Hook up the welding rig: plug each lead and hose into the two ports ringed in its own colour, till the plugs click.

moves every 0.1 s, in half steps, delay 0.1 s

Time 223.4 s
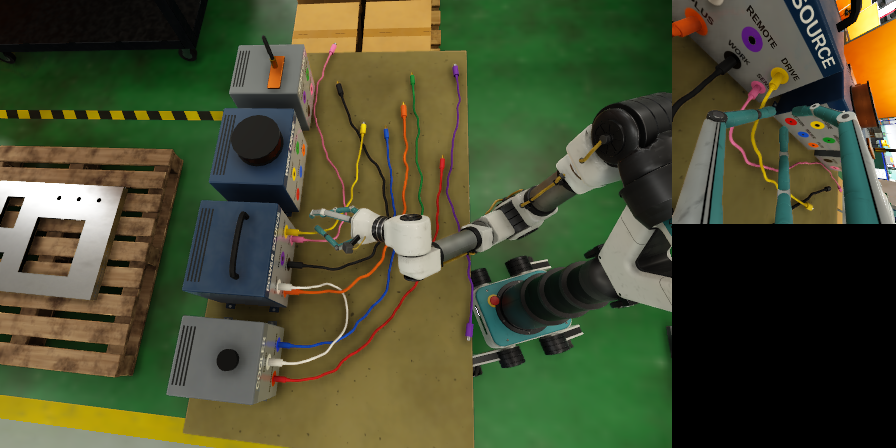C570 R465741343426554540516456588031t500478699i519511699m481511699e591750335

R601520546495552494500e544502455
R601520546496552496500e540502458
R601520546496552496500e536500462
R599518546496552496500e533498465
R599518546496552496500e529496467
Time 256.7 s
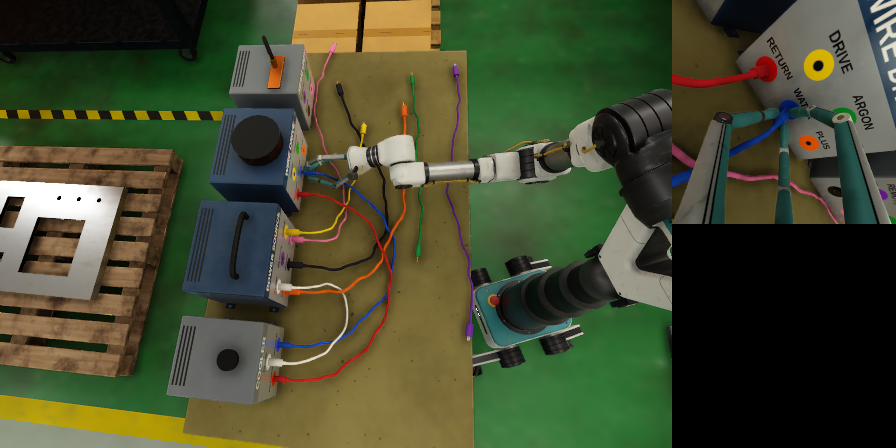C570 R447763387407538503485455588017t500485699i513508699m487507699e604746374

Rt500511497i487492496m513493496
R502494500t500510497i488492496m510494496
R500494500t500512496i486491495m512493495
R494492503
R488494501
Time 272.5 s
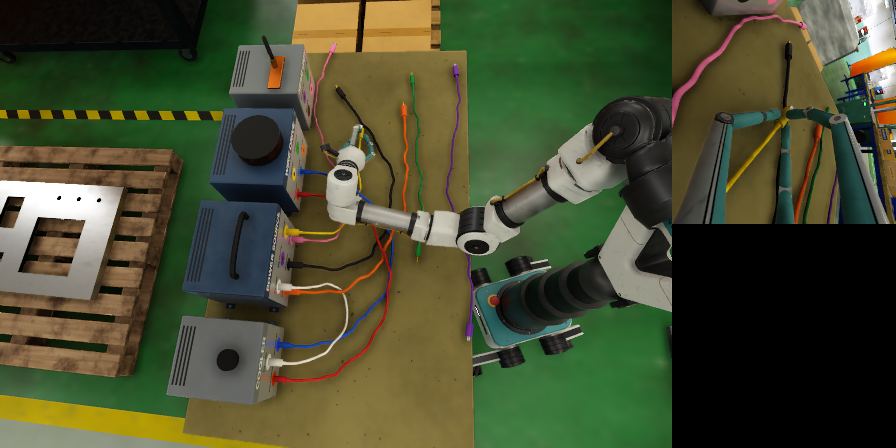C570 R484766417514553584590457512012t500488699i508505698m487511699e558736326

R474520484t500502499i499499500m503497499
R485512489t500499500i501501500m499500500
Ri502501500m499500500
Rt500498500i503502500m498501500
Rt500498500i503502501m498501500
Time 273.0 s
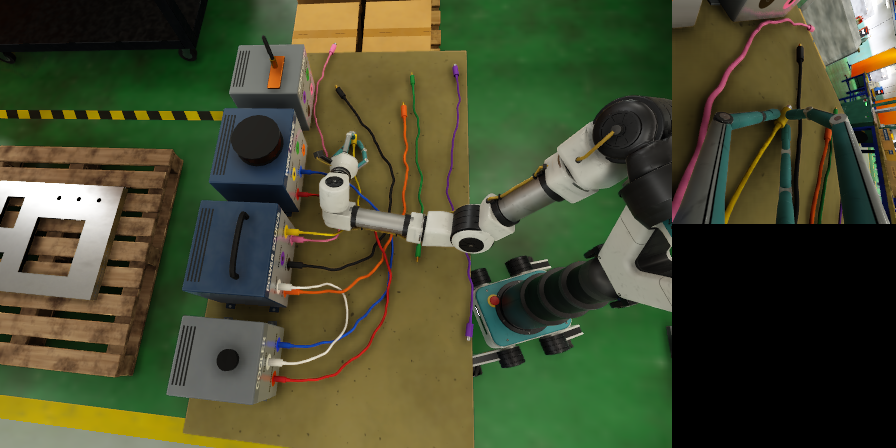C570 R480769415514553584590458512016t500486699i509505698m486512700e556735327

Rt500497500i503502501m497501500
Rt500492501i508505501m493502500
Ri508505501m495500500
Rt500494501i507504501m497499500
Rt500498500
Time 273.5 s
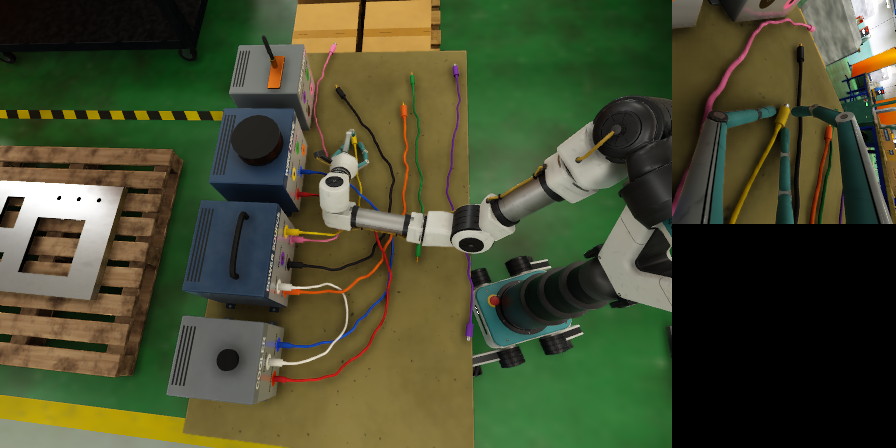C570 R480769415514553584590458512032t500478700i519511699m480513700e556735327

Rt500499500
hold
R502494500
R502492500
R502484502
R503474506
R500462504498500500500
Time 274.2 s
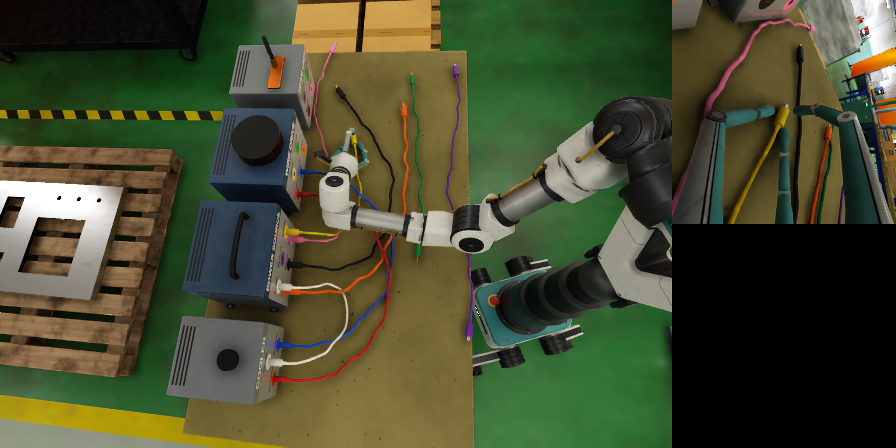C570 R480768415514553584590458512033t500477700i520512700m480512700e556735327

R496456496494500501500
R486452481486498503500
R476454464478498504500
R471458455476496504500
R474466456478498504500
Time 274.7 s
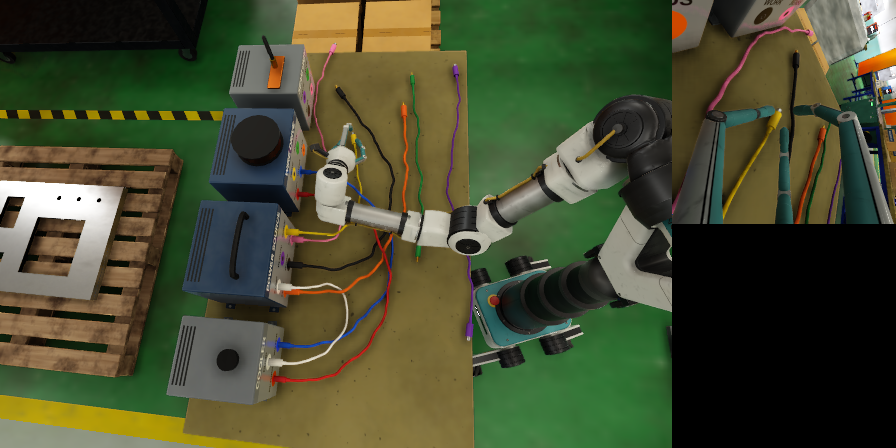C570 R477761412512560579590460516033t500477700i520512700m480512700e551731323

R481476468484498502500
hold
hold
hold
hold
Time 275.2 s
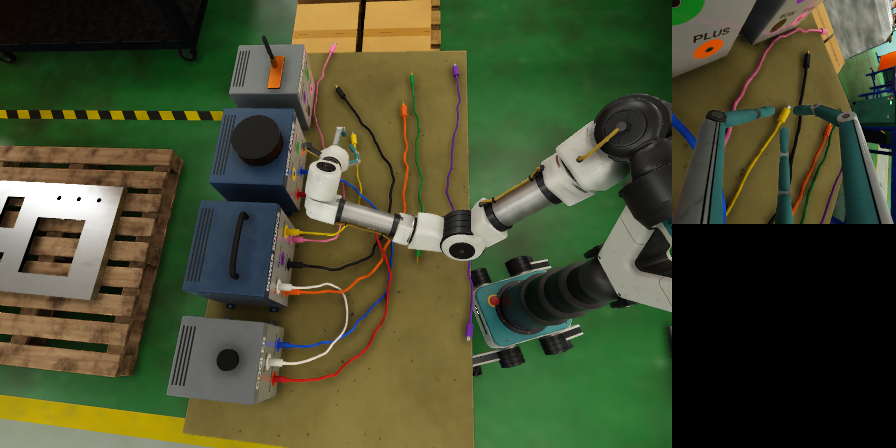C570 R474758407511567574590462520033t500477700i520512700m480512700e548727321

R511502505504494502500
R520510514510486501500
R535524527518474500500
R544530534522466500500
R544536536524464500500
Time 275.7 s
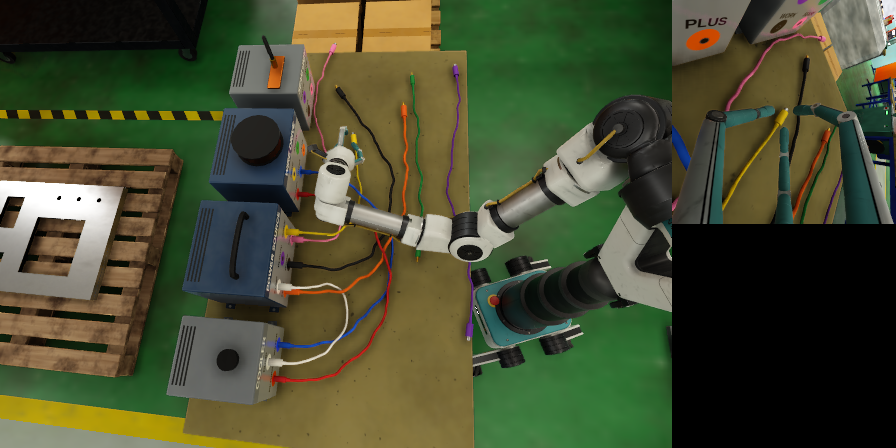C570 R478761412500560580587460529033t500477700i520512700m480512700e558735321

R537536532520470502500
R524538522514480501500
R515538513508490501500t500503500i497498500m502498500
R507534505t500505500i496497500m504497500
R504528504t500505500i495497500m504497500
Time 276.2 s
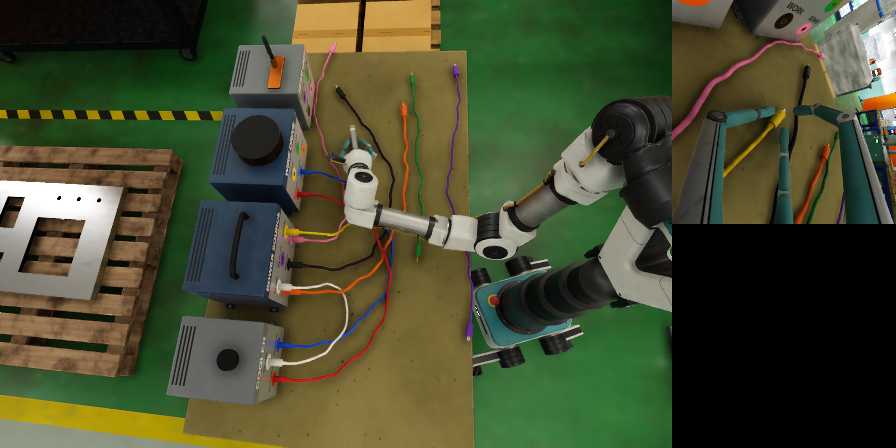C570 R481768416491553584583458536028t500480700i517510700m481511700e572743324

R502518502t500505500i495497500m504497500
R502510500t500504500m504498500
R502506500t500503499i497498499m503498499
Rt500507498i491495497m508494497
Rt500511496i485492494m515489494
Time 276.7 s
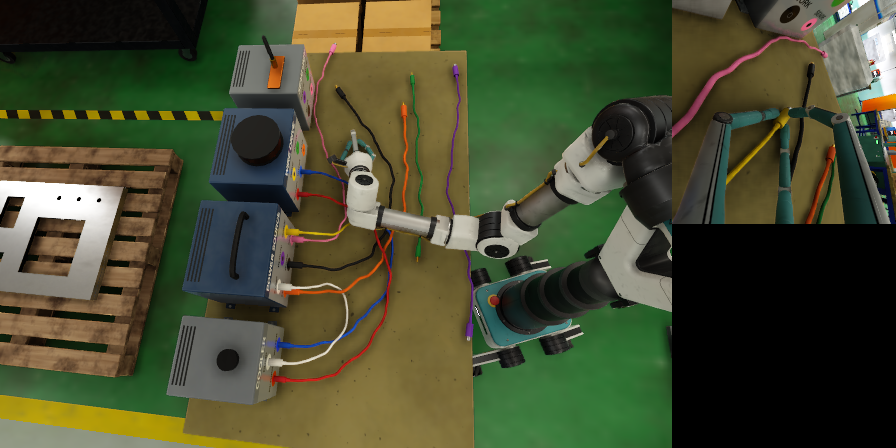C570 R481771416490553584583458536014t500486699i510505698m488509699e572743325

Rt500513496i483491493m517487493
R504498500i485492494
R502494498t500512496i486492494
R502482498i487493494m515487493
R502466498t500511496i488493495m514488494
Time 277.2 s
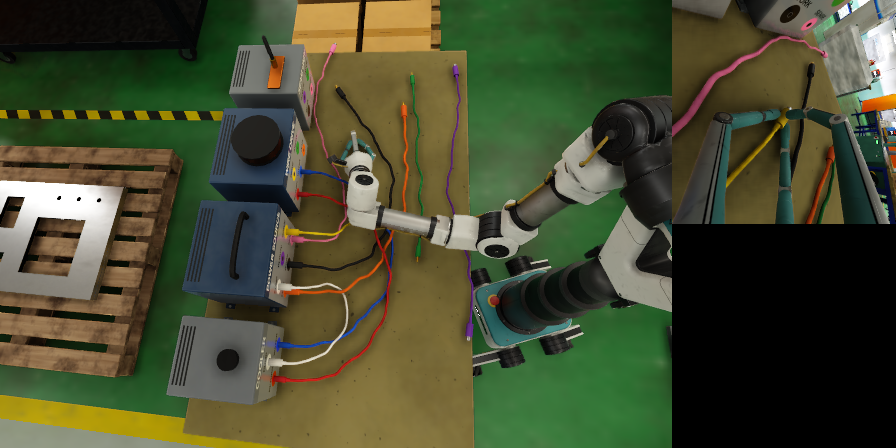C570 R481770416490553584583458536011t500487698i508504697m488509699e572743325

R502442500t500507498i494497498m508491496
R502424500
R502422500m509490496
R504434498
R504456498
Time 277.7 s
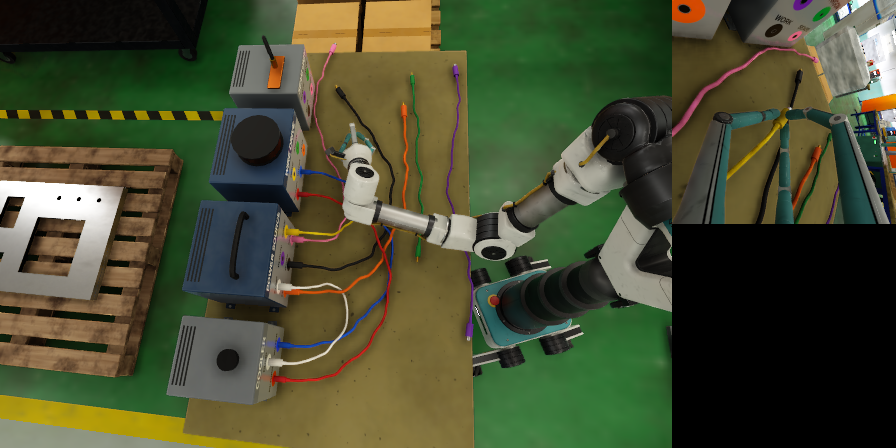C570 R481757417490553584583458536012t500486699i508505698m487508699e569741323

hold
hold
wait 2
R499496494500494500500i495498498m509491496
R499492486500488500500
R493488475500478500500
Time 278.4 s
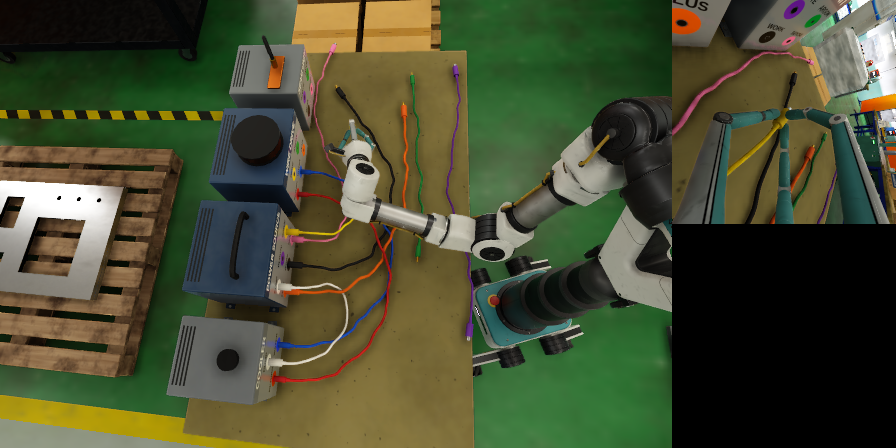C570 R481755416489553584583458537012t500486699i508505698m487508699e570741322

R490484465500468500500
R486484459500460500500
R485482455500454500500
R483482453500452500500e554520499
R483480453500452500500i495497498m509490495e553518505
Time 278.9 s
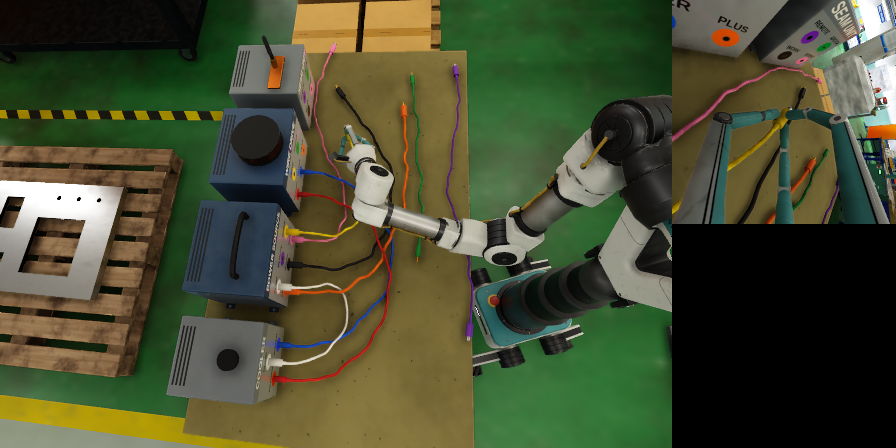C570 R477753409469553579571458556012t500486699i508505698m487508699e579744319

R483480451500452500500e549518511
R483480453500452500500
R483480453500450500500m511490495
R481480454500450500500t499509497i495496498m511489495
R481480454500450500500
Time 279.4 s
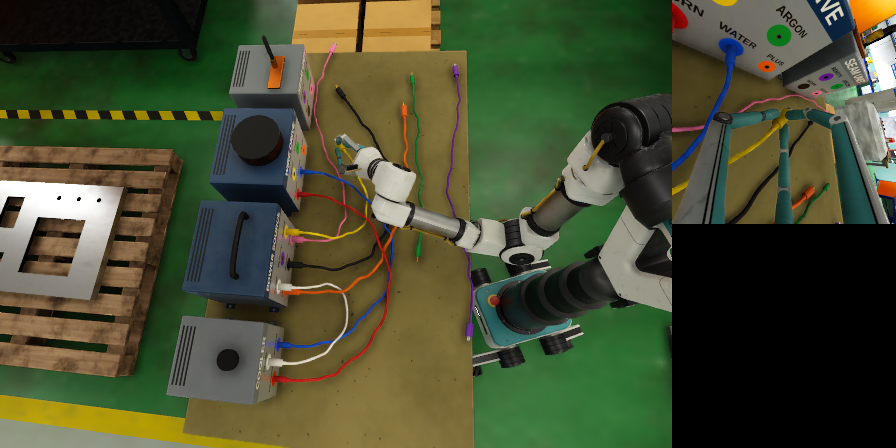C570 R471749397442554562545458579012t500486699i508505698m487508699e589748322

R481480456500452500500
R480478456500452500500
R480480456500452500500
R480480456500450500500e520510574
R479482454500450500500e516508583
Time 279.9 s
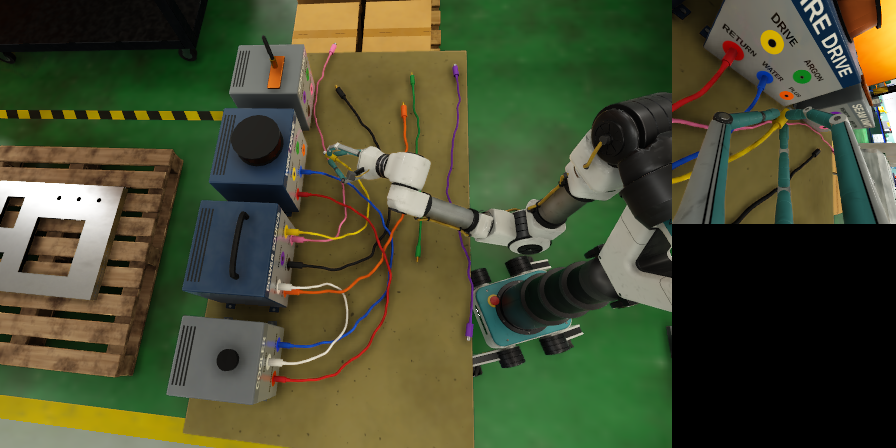C570 R465746388427554542519457588012t500486699i508504697m487508699e594750332

R480480456500450500500t499510497i494496498m513489495e511506589
R478480456500452500500t499509497i495497498m512489495e505502588
R472484463500458500500t499510497i494496498m513489495
R467488471500466500500t499509497i496497499m512490495
R460494482500476500500t499509497
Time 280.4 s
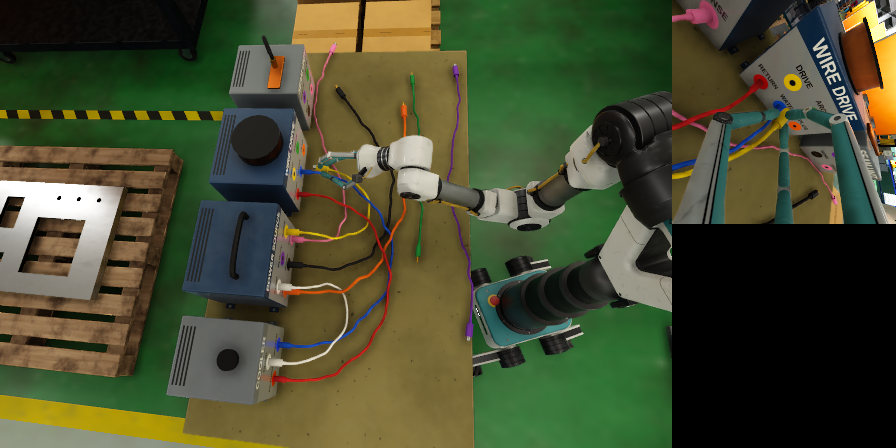C570 R459743378417553516490457590012t500486699i508504698m487508699e595750348

R457498490t499509497i497497499m511490495
R461502496t499509497i497498499
R472502499500498500500t499509497
Rt499508497m510490495
Rt499508497
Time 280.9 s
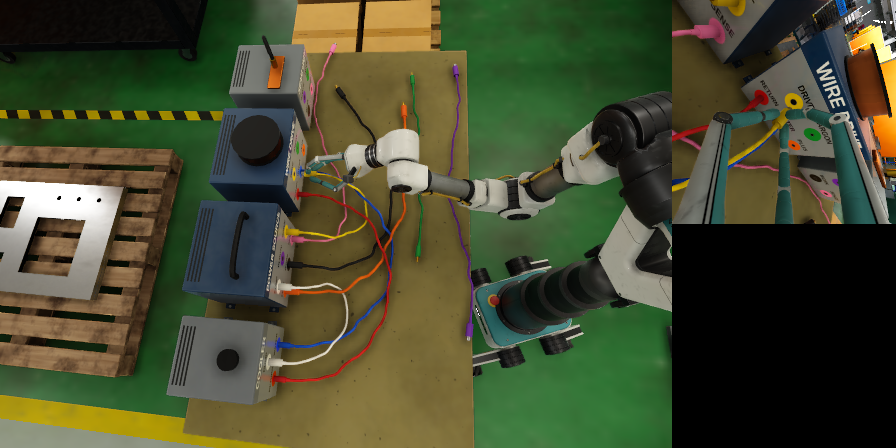C570 R451744376416554509483457589013t500486699i508504698m487508699e589749351

Rt499508497
Rt499509497i496497498m511489495
Rt499510497
Rt499510497
R500496498t499510497m512489495
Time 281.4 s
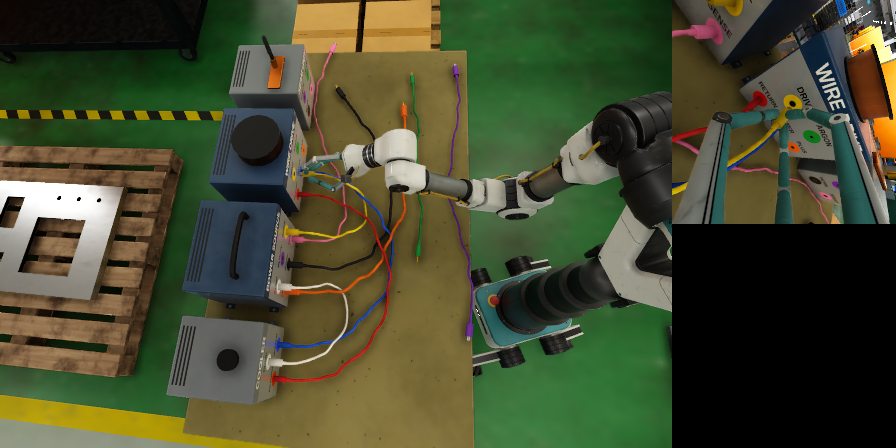C570 R451744376416554509482457589012t500486699i508504698m487507699e589749351

R496496498t499510497
R490496497
R485496495
R483496496
R484496498
R486496499498498500500
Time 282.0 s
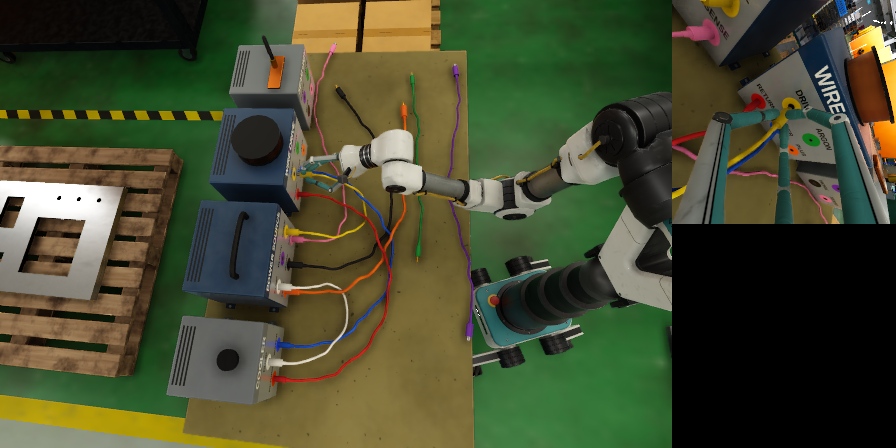C570 R448744376416554509482457589012t500486699i508504698m487507699e586749351

R488496501496494500500
R488496503496494500500
R488496505496494500500t499511496i496497499m513488494
R484496504t499513496i494496498m515488493
R482496502t499514495i492495497m517487492
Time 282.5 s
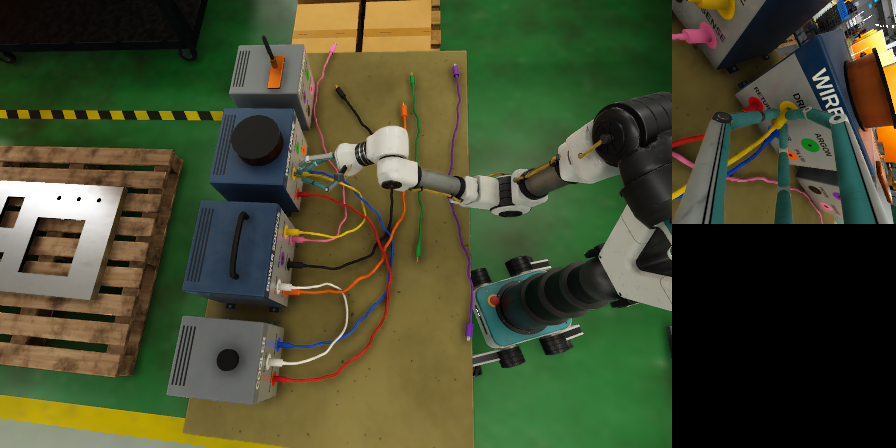C570 R446744376416554506480459589012t500486699i507504697m487506699e584748353

R482496502t499515495i492494497m518487492
R482496502t499515495
R482498502t499514496i493495498m517489493
Rt499514496i494495498m518489493
Rt499514495
